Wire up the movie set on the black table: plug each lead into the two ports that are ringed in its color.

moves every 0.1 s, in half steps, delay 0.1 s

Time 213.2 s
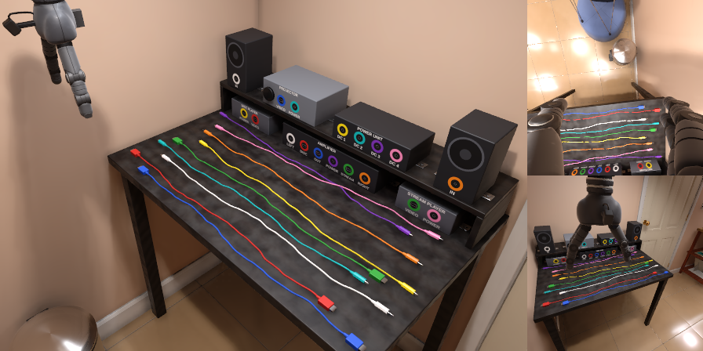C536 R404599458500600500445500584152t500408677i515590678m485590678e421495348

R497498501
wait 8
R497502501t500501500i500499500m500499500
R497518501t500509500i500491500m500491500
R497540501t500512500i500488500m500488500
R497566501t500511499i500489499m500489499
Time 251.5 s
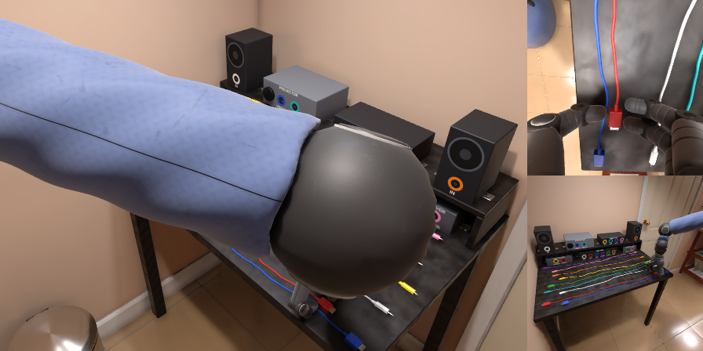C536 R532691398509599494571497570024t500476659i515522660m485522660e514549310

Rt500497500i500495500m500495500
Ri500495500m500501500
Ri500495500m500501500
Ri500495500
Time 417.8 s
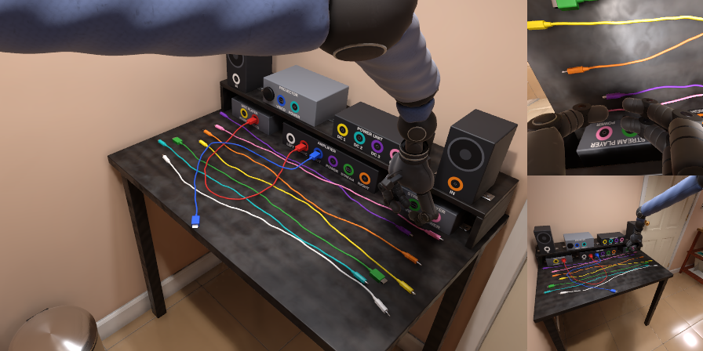C536 R589677453514599508445501584018t500478658i515520660m485519660e523529370

R499496502501482498500
R498496499501488498500
hold
hold
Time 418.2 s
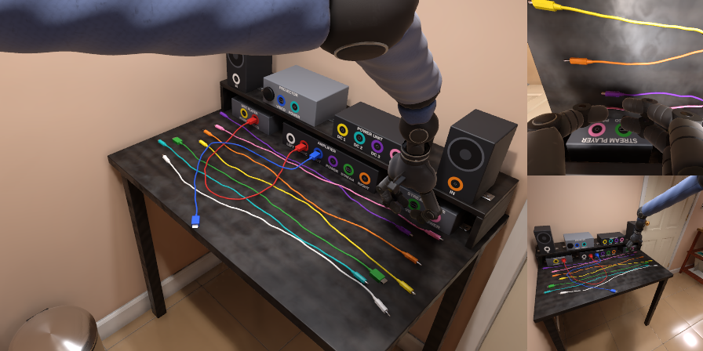C536 R589677454513599511435501576018t500478658i515520660m485519660e523529369

hold
R498496499
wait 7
Rm500488503
R498494499
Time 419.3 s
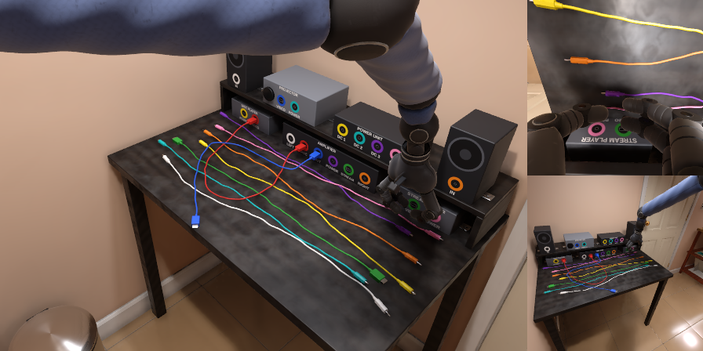C536 R589677454514599511435501576018t500478658i515520660m485519660e523529369

Rm500489503
Rm500497505
Rm500502506
Rm500505506
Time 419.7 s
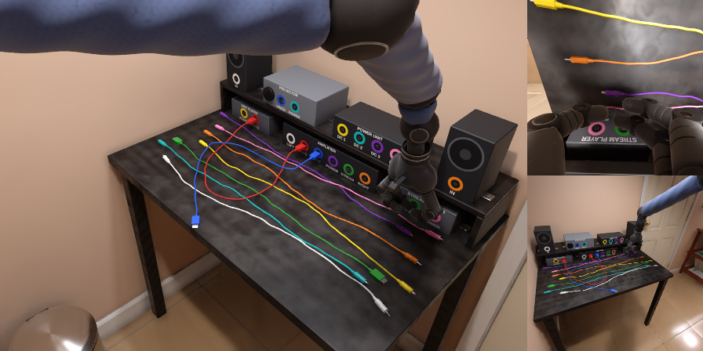C536 R590676454514599511435501576013t500478658i515520660m485509667e523529369

Rm500506506
Rm500506506
Rm500506506
Rm500505504
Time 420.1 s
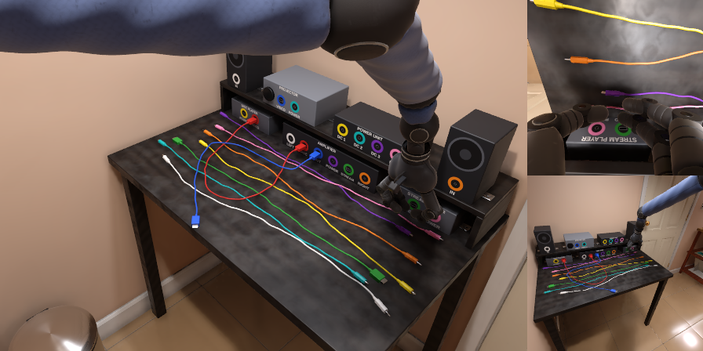C536 R590676454514599511435501576017t500479658i515520660m485517675e523529369

hold
Rm500502501
R499500494
R506510487502498501500
R515524478
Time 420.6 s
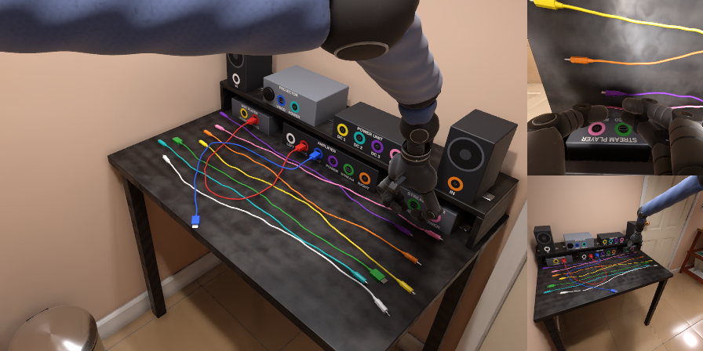C536 R590677453513599511435500576019t500478658i515520660m485520678e523529370

R515532478
R508534486
R503528490501500498500
R497520495
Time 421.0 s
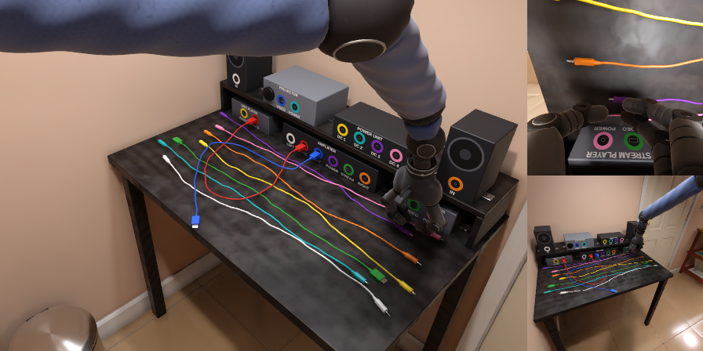C536 R593685450513599511434500575019t500478658i515520660m485520678e523531373

R490508490
R484498485
R481494482
R480496484
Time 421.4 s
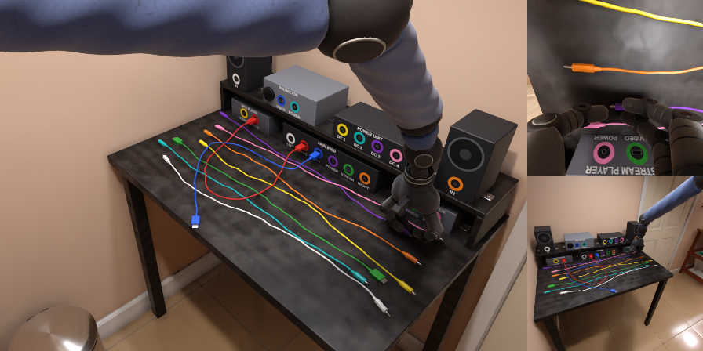C536 R591687448513598512434500575019t500478658i515520660m485520678e523530371

R480498484
R482498484
R487496490
Rm500500501
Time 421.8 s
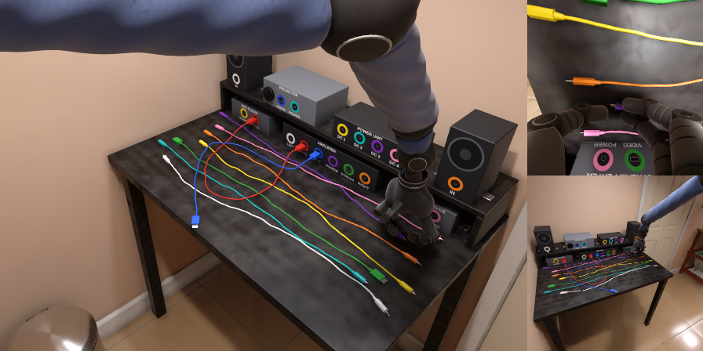C536 R587687445513598512434500575019t500478658i515520660m485520678e523528368

hold
hold
Rm500500499
R498492499m500519495
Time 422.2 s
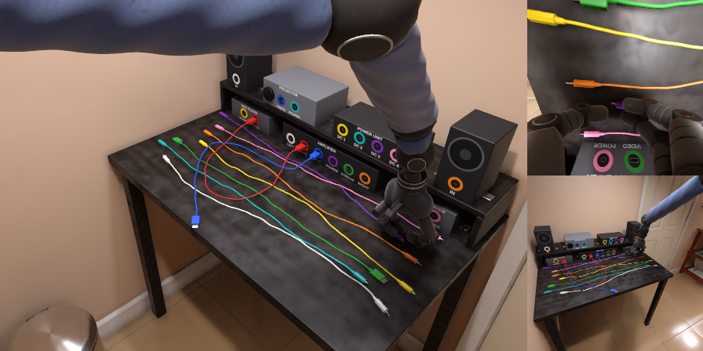C536 R587687445513598512434500575019t500478658i515520660m485520679e523528368

R497474498m500514482
R498456496500506500500
R497450495499518502500m500500489
R494456495499528502500m500493497
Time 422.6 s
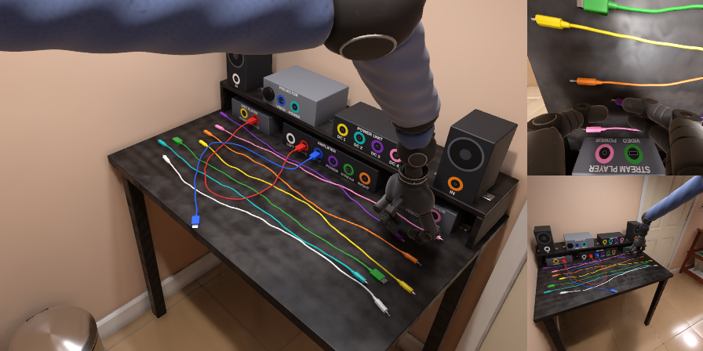C536 R587681444514598511437500578025t500478658i515520660m485532662e524526364

R492470497498534503500m500489499
R492484497499536504500t500502499i500498499m500498498
R494492498499536504500t500510495i500491496m500495496
R494494495499538502500t500499500i500499500m500498500
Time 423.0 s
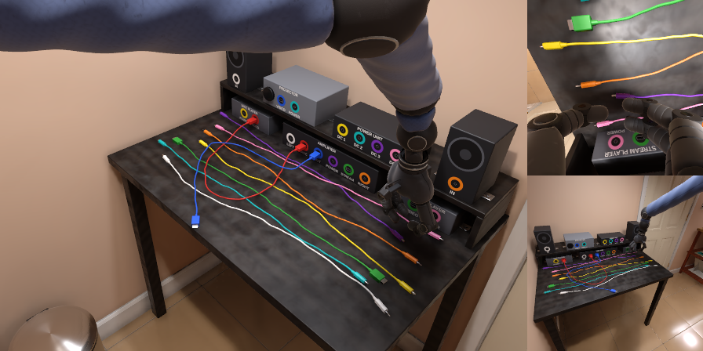C536 R586676444514599508456499590021t500479658i515519660m485525660e524525363

R492492497499538502500t500504498i500495498m500491498
R494492495499536504500t500495503i500505502m500499502
R494494495499536504500t500500501i500502501m500500501
R495496496500538503500t500496503i500505502m500500502
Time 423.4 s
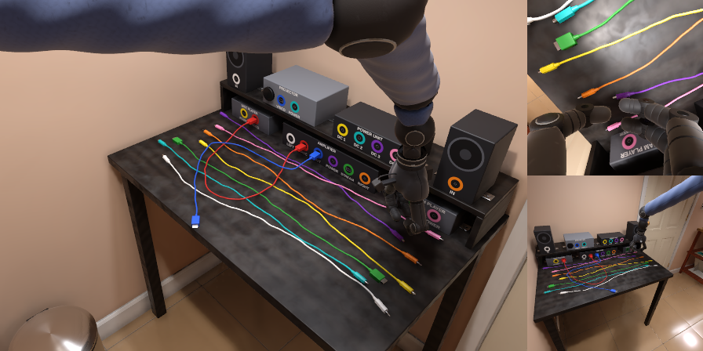C536 R585676443512599502487499599014t500481657i515516659m485520659e524526365

R497496500500538503500t500498501
R497496500500536503500
R497498500500536503500
R500498500500536503500
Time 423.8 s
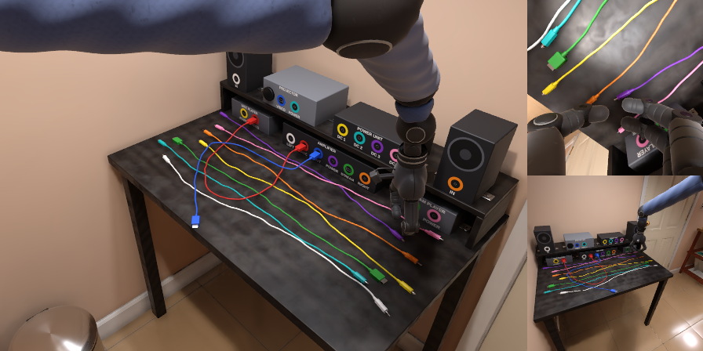C536 R585676443511599500512499599018t500479658i515519660m485520660e523527367

R502498501500536503500
R500500503500538503500
R502500504500538503500
R502500504500536503500
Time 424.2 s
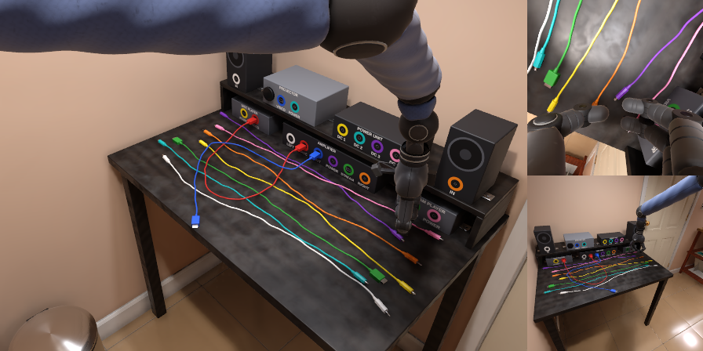C536 R585676444508600497539499592018t500479658i515520660m485520660e523529371

R503500502502536501500
R500500503502536501500
R500498503502532501500
R500498500502528501500
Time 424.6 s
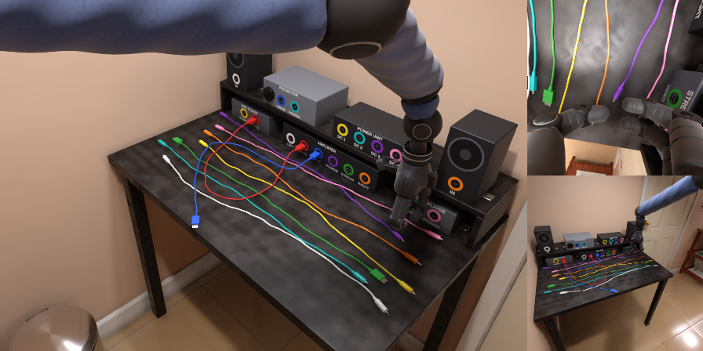C536 R586677446505600496566500575018t500479658i515520660m485520660e523531376

R500498500502520501500
R498498499502512501500
hold
hold
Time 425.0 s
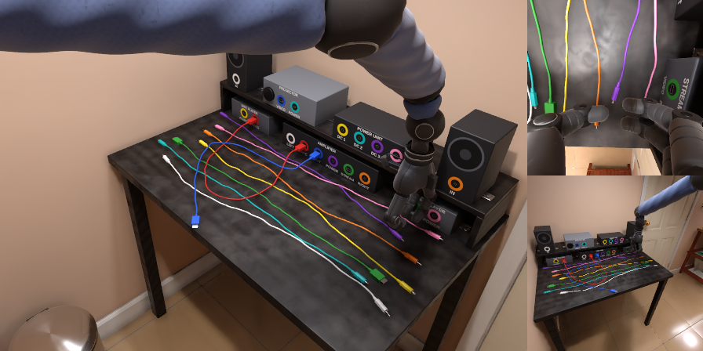C536 R586678446503600496575500566018t500479658i515520660m485520660e522531377

hold
hold
R498496499
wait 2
R497498498500502500500
R493504502501508498500
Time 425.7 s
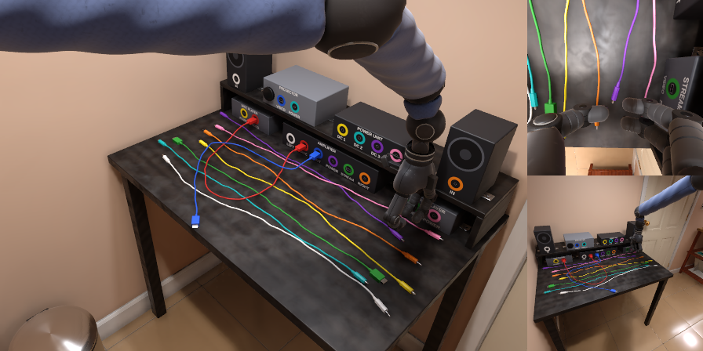C536 R587678446503600496575500566018t500479658i515520660m485520660e522531377

R491512508501514498500
R486526514501520498500
R484538518501524496500
R486542514501522496500
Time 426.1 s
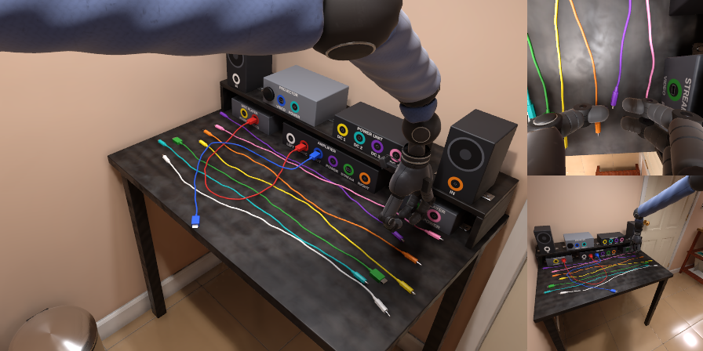C536 R585683449504600496583499556018t500479658i515520660m485520660e522534381

R491540508501514498500
R495530503501506498500
R497518498501502498500
R497506498
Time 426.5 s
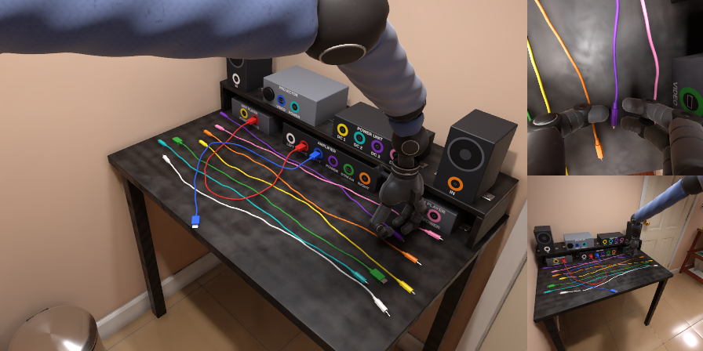C536 R583691451505600496587498548018t500479658i515520660m485520660e521537385

R497498498
hold
hold
hold
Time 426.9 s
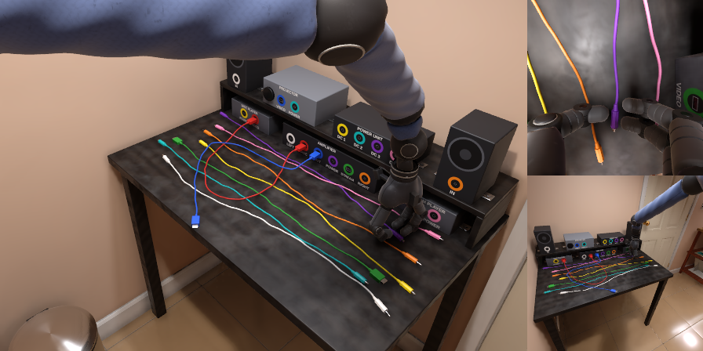C536 R583692451505600496588497548018t500479658i515520660m485520660e521537386

Rt500499501
Ri500500501
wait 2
Rt500505500i500495500m500495500
hold
Ri500495500m500495500
Rt500503501i500496501m500495500
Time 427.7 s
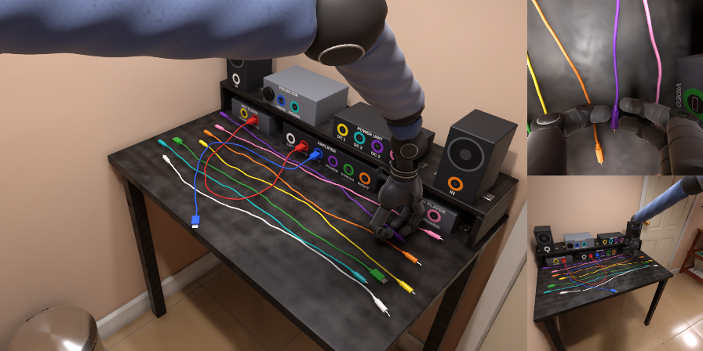C536 R583692451505600496588497548009t500483658i515515659m485515660e521537386

Rt500503501i500496501m500495500
Rt500500501i500495500m500500499
Rt500498500i500495500m500501500
Ri500495500
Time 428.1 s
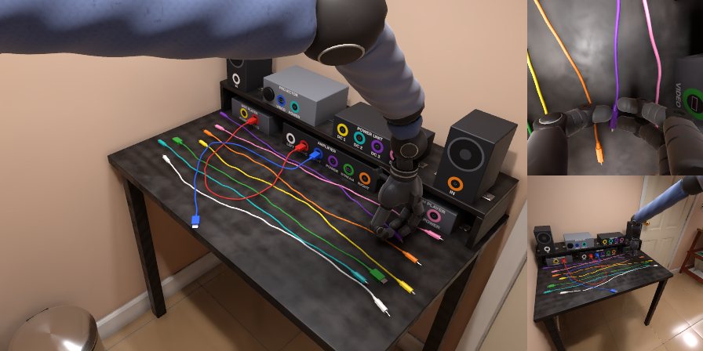C536 R583692451505600497588497548006t500484659i515511660m485513660e521537386

Ri500495500
Ri500498500
Rt500510495i500494496m500492496
Rt500518489i500487492m500485492
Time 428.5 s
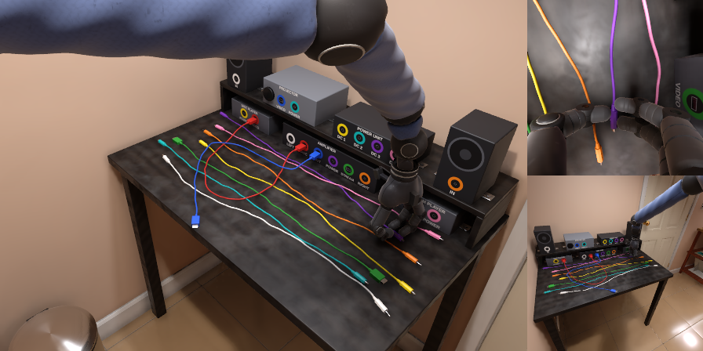C536 R583692451505600497588497548004t500484658i515508660m485513660e521537386

Rt500524484i500482488m500480488
Rt500521486i500483489m500482489
R497494498t500520487i500483490m500483490
R497488498t500520487m500482490
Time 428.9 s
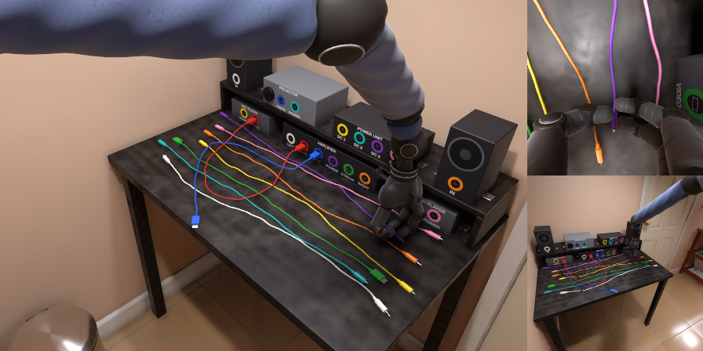C536 R583692451505600496588497548001t500486658i515508660m485512660e521537386

R498478499t500521486i500482489m500482489
R500468497
R497466498t500522485i500481488m500480489
R497470498
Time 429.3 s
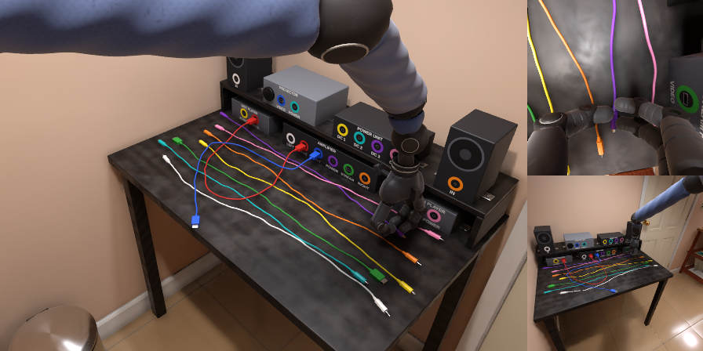C536 R583687451505600497588497548001t500487658i515508660m485512660e521535383

R497480498
R498490499t500523483i500480487m500480487
hold
R498496499
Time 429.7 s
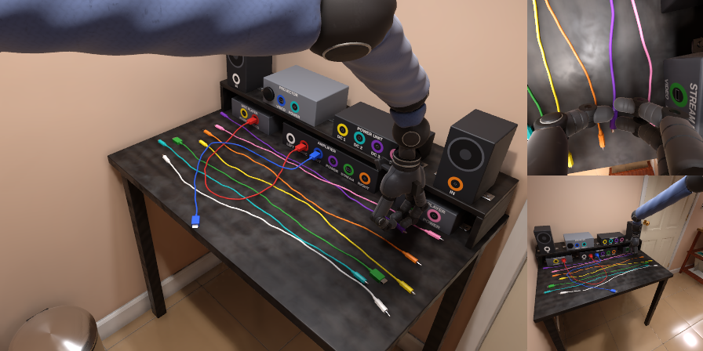C536 R583685451505600496588497548001t500486659i515507660m485511660e522534382

hold
hold
hold
R493476499500498500500
R488456503500492500500
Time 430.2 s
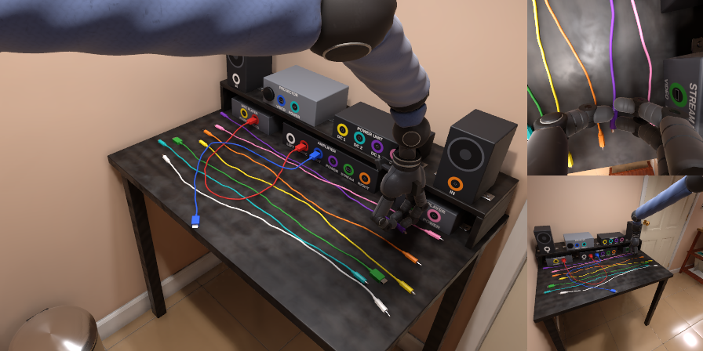C536 R583683451505600496587497549001t500486659i515507660m485511660e522533381

R477442510500482500500
R465442518500472500500
R457450525500466500500
R458462528500464500500
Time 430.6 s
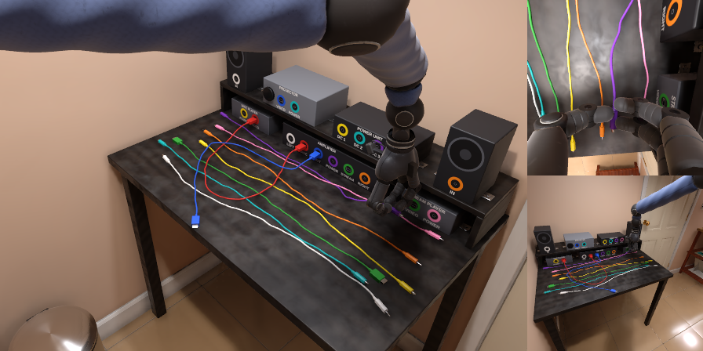C536 R577671455506600498576496565001t500486659i515507660m485511660e523529374

R461474530500462500500
R462482531500462500500
R462488531500464500500
R462492531502464501500
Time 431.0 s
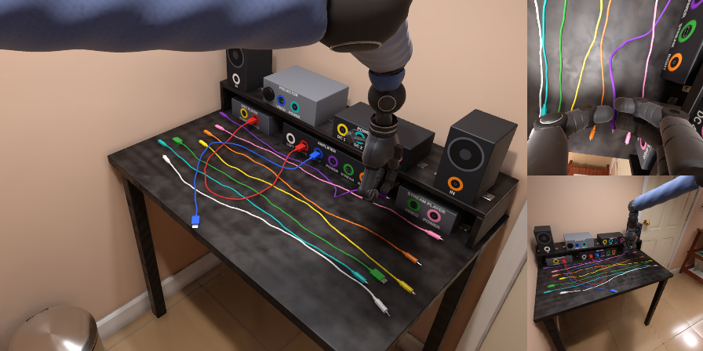C536 R568668462507600500555496584001t500486659i515507660m485511660e523528374

R464494533502464501500
R466496534502462501500
R466498534500462500500
R466498534501464498500
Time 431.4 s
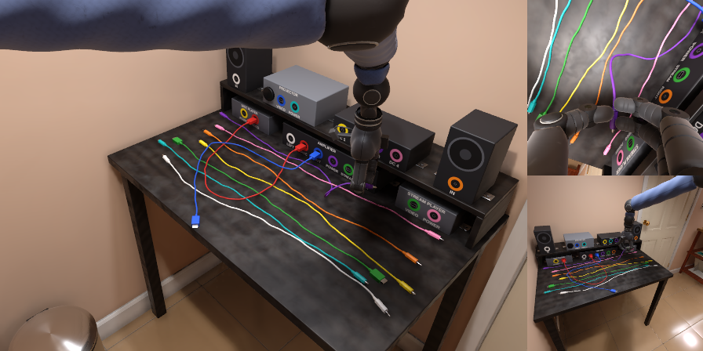C536 R562668469506600503532496595001t500486659i515507660m485511660e523529375

R466496537503464500500
R469494536502464501500
R469496536500464500500
R469498539500462500500
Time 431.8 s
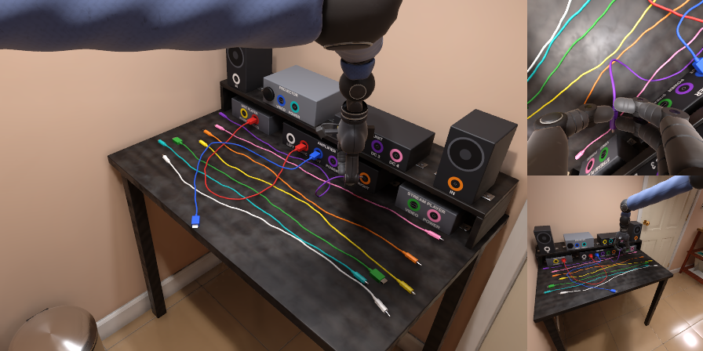C536 R555667478505600505505495600001t500486659i515507660m485511660e522530379

R469496539502462501500
R472494539503464500500
R472496539503464500500
R472500539502464501500
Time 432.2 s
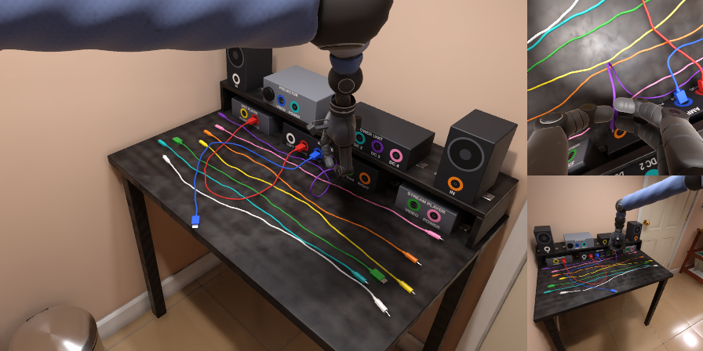C536 R549668487504600507476494597001t500486659i515507660m485511660e521532384

R473504540500464500500
R472508545500462500500
R477514545503462500500e487516556
R478522547503464500500
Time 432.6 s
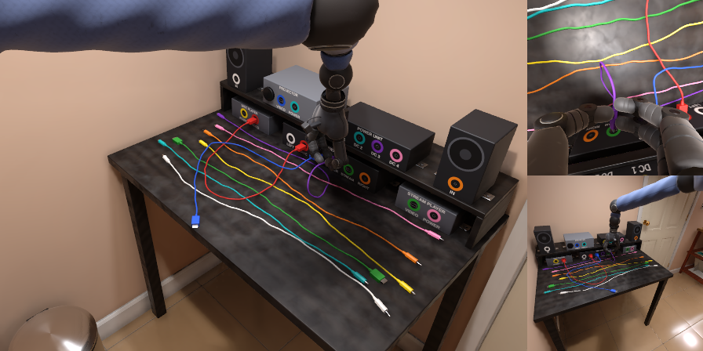C536 R543671498500600508446493584001t500486659i515507660m485511660e519536394

R483536540501470498500
R488550531500476500500
R496544518500486500500
R499530507
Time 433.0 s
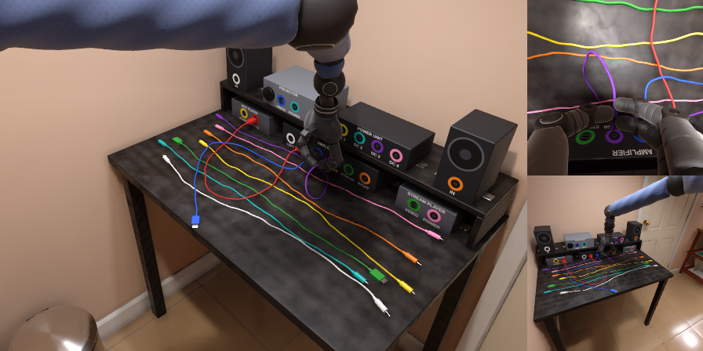C536 R540679505499600508432493573001t500486659i515507660m485511660e516540403

R500516500
R500506497
hold
hold
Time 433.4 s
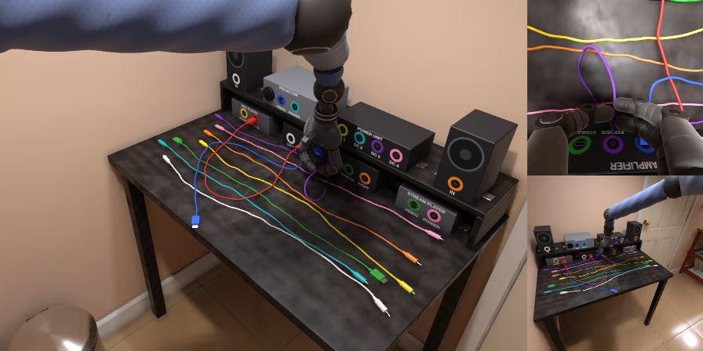C536 R541683506499600508432493573001t500486659i515507660m485511660e514542406

hold
hold
hold
R503496502e494518513
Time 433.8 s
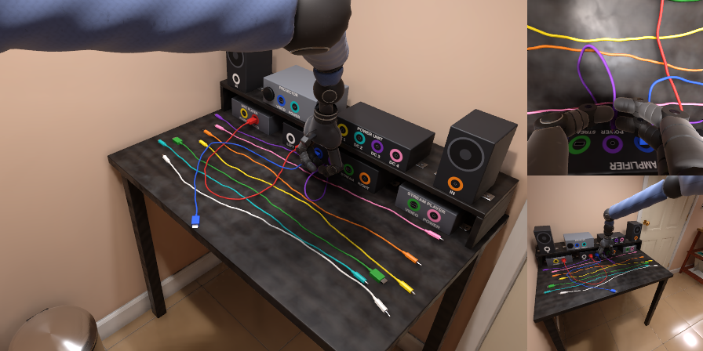C536 R541683506499600509432493573001t500486659i515507660m485511660e514542406

R508496509
R511496511500498500500
R511494511
R511496509
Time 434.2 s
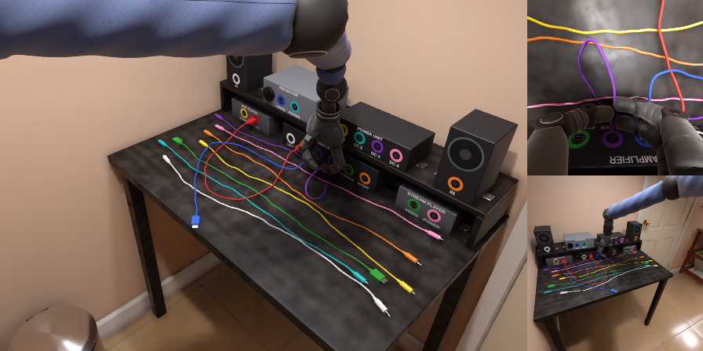C536 R544683509499600509431493572001t500486659i515507660m485511660e513544409

R509496507501500498500
R506498505
R502500501
R500502500
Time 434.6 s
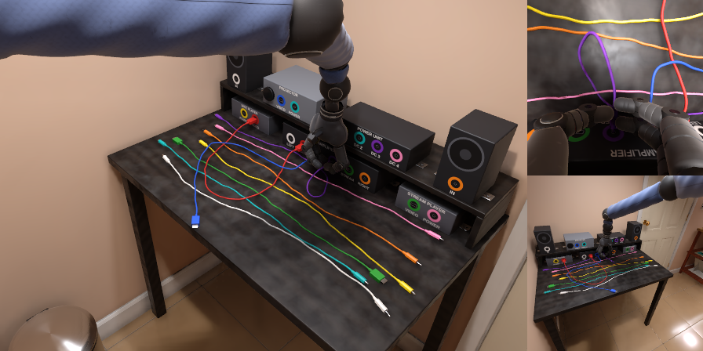C536 R545684510499600509431493572001t500486659i515507660m485511660e513545410

R500500500
R500500500
hold
R500498500
